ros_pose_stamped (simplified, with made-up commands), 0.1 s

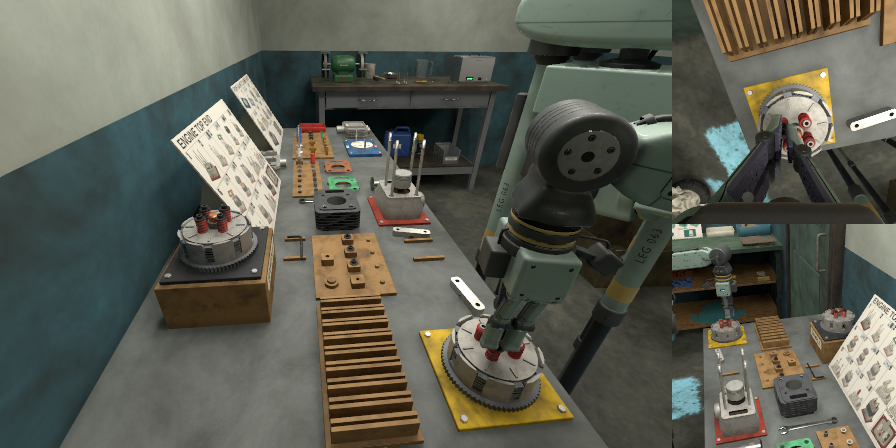R 556 47 103, 0 0 -100, -76 -65 0, 5. Base. Camera 903 116 431, -58 -64 -51, -75 67 1
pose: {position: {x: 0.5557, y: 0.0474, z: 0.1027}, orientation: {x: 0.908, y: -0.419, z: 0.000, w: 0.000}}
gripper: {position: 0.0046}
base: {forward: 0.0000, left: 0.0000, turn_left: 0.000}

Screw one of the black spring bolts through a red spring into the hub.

pose: {position: {x: 0.5556, y: 0.0484, z: 0.1027}, orientation: {x: 0.788, y: -0.616, z: 0.000, w: 0.000}}
gripper: {position: 0.0000}
base: {forward: -0.0001, left: 0.0000, turn_left: 0.000}
